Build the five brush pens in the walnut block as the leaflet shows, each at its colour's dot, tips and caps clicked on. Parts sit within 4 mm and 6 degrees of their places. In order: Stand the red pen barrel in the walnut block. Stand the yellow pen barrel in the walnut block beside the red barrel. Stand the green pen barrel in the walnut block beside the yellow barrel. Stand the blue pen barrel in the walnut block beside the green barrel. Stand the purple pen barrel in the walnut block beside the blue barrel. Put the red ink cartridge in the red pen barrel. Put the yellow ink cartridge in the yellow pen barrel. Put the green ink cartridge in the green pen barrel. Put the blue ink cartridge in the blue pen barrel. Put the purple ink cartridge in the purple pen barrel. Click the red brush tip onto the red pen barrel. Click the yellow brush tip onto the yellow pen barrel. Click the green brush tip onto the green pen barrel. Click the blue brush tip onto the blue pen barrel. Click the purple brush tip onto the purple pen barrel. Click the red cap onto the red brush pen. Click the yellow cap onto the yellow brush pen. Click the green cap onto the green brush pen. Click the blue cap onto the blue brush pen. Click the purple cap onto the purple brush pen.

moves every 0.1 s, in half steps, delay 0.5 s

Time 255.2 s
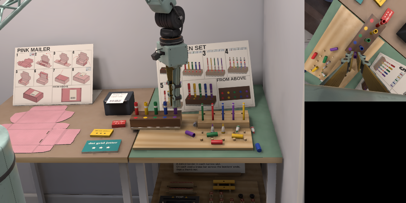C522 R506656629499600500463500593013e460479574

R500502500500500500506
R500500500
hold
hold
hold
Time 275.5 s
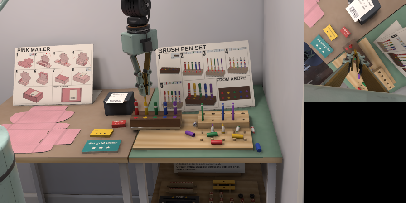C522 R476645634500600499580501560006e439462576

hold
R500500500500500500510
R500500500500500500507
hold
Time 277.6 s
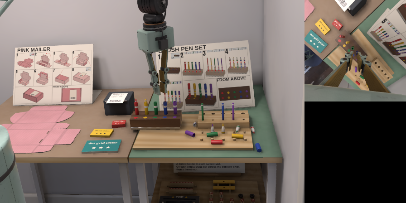C522 R499641629500600500586500550017e452465570

R553532487501508496500
R524528494
R506516499
R500510500
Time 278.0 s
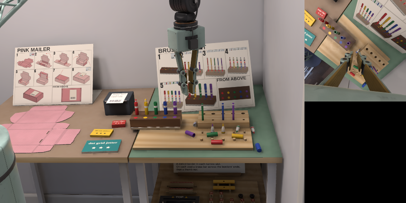C522 R525642623498600500592502540017e467474564

R498506499
hold
hold
hold
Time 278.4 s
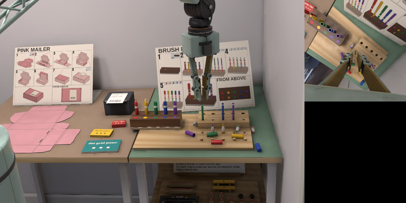C522 R532647621499600500593501537017e472480563

hold
hold
hold
R502512501
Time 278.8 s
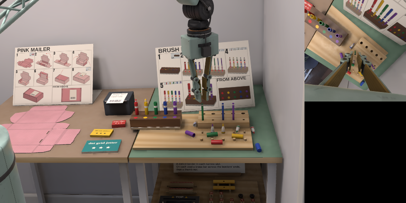C522 R532648621500600500593500537017e472480564

R502524501
R500532500
R500528500
R500516500
R500510500
hold
R500502500500500500483
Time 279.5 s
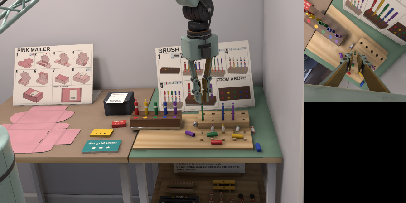C522 R532651621500600500593500537017e473483565

hold
hold
hold
hold
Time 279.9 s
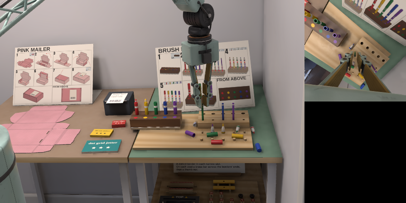C522 R532654621500600500593500537017e473484565

hold
R500488500
R500476500
R500454500
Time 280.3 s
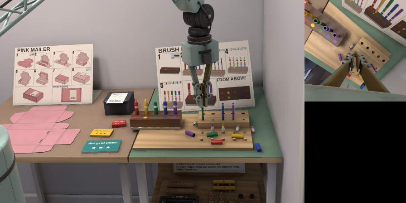C522 R532655621500600500593500537006e473484565

R499436502
R493414502499504502500
R483404504497508500500
R463406511497512500500
R438418516499514502500
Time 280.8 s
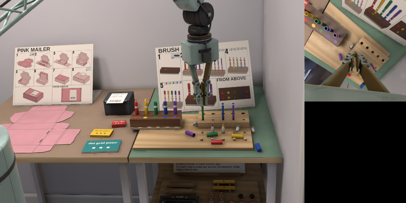C522 R532652621500600500593500537006e473483565

R407448524499516502500
R384476531497516503500
R370496535497516503500
R369500532497516503500
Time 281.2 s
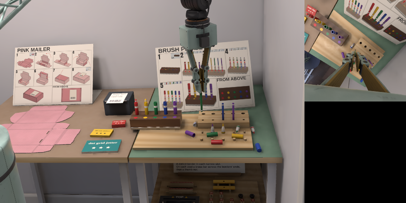C522 R530634622501600501594499533006e465468560

R382506527499514504500
R403512523499512504500
R439516514
R470514509
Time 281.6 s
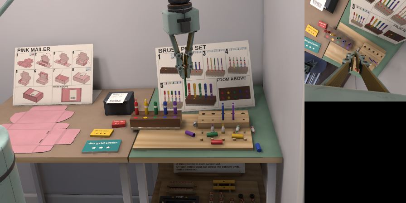C522 R510625627502600500597498522006e451458563

R492512501
R498508499
R500504500
R500502500
